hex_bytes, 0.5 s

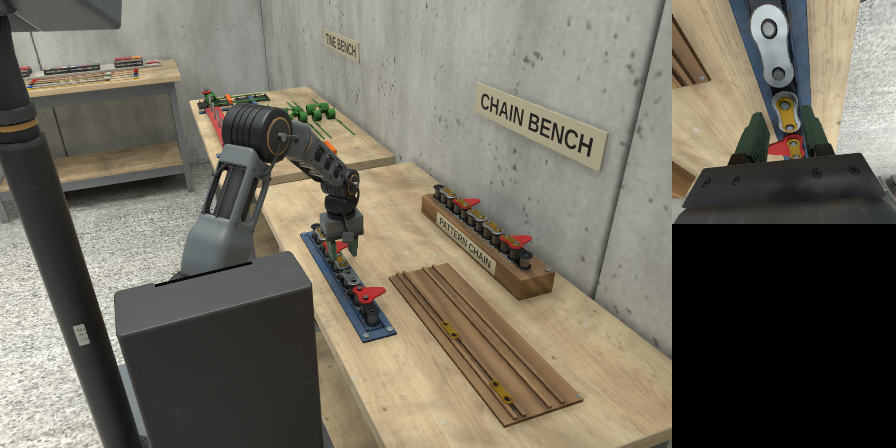R -10 685 1126, 0 100 0, -95 0 -32, 41. Base. Camera 770, -2 47 88, 100 4 0

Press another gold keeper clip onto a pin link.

C9E5BC7808008008008EE800800800
